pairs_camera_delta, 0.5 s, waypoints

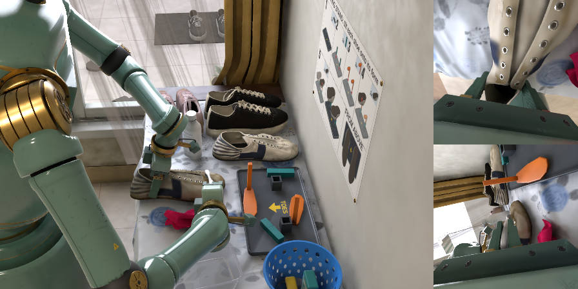R -2 112 1339, 5 -34 94, 6 94 34, 10. L -170 105 1455, -26 76 60, 7 63 -77, 68. Base. Camera 1028, 0 -77 -63

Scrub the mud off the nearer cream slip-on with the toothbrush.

R: position x=+0 y=+2 z=+0 rotation rx=-0.9 ry=-0.1 rz=-0.2 grip=-10 | L: position x=+1 y=+0 z=+0 rotation rx=-0.1 ry=-0.2 rz=-0.3 grip=-10 | base forward=+0 left=+0 turn_left=+0.0
